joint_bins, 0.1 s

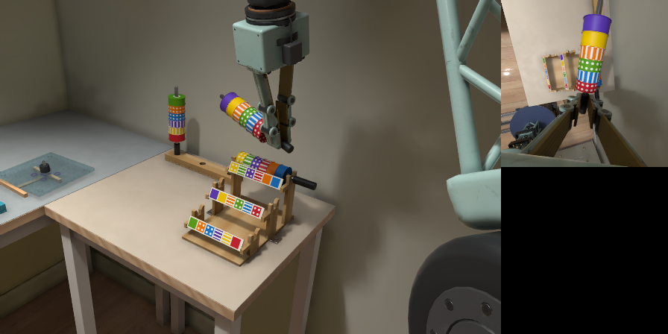R joints 40 28 119 -23 30 -5, 499 -480 264, -5 -21 -98, -25 -94 21, 17. Torso joints 182. Base. Camera 100 252 596, 48 -76 -44, -83 -56 7

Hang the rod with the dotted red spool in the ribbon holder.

131 135 125 136 131 107 0 128 128 128 128
